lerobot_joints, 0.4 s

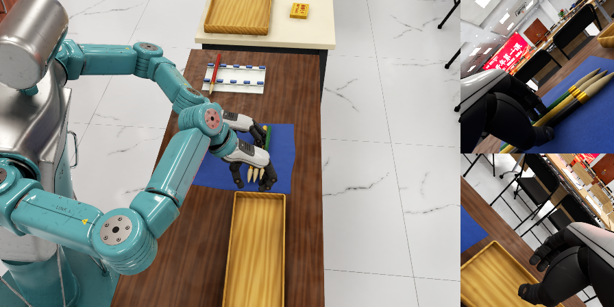R joints 113 37 -79 100 -117 89 -114, 633 -163 147, 0 0 -100, 100 -9 0, 31, tips 15 23 124, 21 70 125, 4 70 125. L joints 82 34 -74 107 15 -65 67, 665 86 25, 41 -8 -91, -89 19 -42, 21, tips 15 -29 124, 22 -65 126, 4 -65 125. Torso joints 130. Base. Camera 536 -952 991, 5 73 -69, 100 -8 -2
{"right_j1.pos": 113.4, "right_j2.pos": 37.0, "right_j3.pos": -79.0, "right_j4.pos": 100.3, "right_j5.pos": -117.3, "right_j6.pos": 89.0, "right_j7.pos": -113.8, "right_grip.pos": 33, "right_thumb_x.pos": 15.0, "right_thumb_y.pos": 23.5, "right_thumb_z.pos": 124.5, "right_index_x.pos": 21.0, "right_index_y.pos": 69.8, "right_index_z.pos": 125.5, "right_middle_x.pos": 4.2, "right_middle_y.pos": 69.8, "right_middle_z.pos": 125.3, "left_j1.pos": 81.9, "left_j2.pos": 34.1, "left_j3.pos": -74.3, "left_j4.pos": 107.5, "left_j5.pos": 14.9, "left_j6.pos": -65.3, "left_j7.pos": 66.9, "left_grip.pos": 22, "left_thumb_x.pos": 15.1, "left_thumb_y.pos": -28.7, "left_thumb_z.pos": 124.5, "left_index_x.pos": 21.7, "left_index_y.pos": -64.6, "left_index_z.pos": 125.6, "left_middle_x.pos": 3.9, "left_middle_y.pos": -64.8, "left_middle_z.pos": 125.3, "t1.pos": 130.0, "forward.pos": 0.0, "left.pos": 0.0, "turn_left.pos": 0.0}

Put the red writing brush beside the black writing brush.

{"right_j1.pos": 113.5, "right_j2.pos": 37.0, "right_j3.pos": -78.9, "right_j4.pos": 100.4, "right_j5.pos": -117.3, "right_j6.pos": 89.1, "right_j7.pos": -113.8, "right_grip.pos": 33, "right_thumb_x.pos": 15.2, "right_thumb_y.pos": 23.5, "right_thumb_z.pos": 124.6, "right_index_x.pos": 21.0, "right_index_y.pos": 70.0, "right_index_z.pos": 125.5, "right_middle_x.pos": 4.2, "right_middle_y.pos": 69.4, "right_middle_z.pos": 124.9, "left_j1.pos": 87.1, "left_j2.pos": 42.1, "left_j3.pos": -72.3, "left_j4.pos": 112.7, "left_j5.pos": 26.5, "left_j6.pos": -66.1, "left_j7.pos": 62.6, "left_grip.pos": 28, "left_thumb_x.pos": 15.1, "left_thumb_y.pos": -26.2, "left_thumb_z.pos": 124.5, "left_index_x.pos": 20.6, "left_index_y.pos": -67.1, "left_index_z.pos": 125.6, "left_middle_x.pos": 3.9, "left_middle_y.pos": -67.3, "left_middle_z.pos": 125.3, "t1.pos": 129.4, "forward.pos": 0.0, "left.pos": 0.1, "turn_left.pos": 0.0}
